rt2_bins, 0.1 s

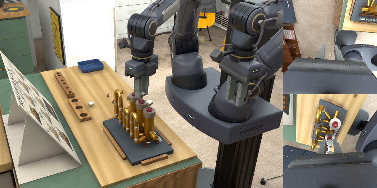R 422 116 1049, 0 0 -100, -91 -41 0, 23. L 267 378 1124, -1 0 -100, 0 -100 0, 29. Base. Camera 856 996 1583, -39 -79 -48, -90 44 1

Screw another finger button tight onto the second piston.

0 128 127 128 128 128 123 216 128 128 128 128 128 128 188 128 128 128
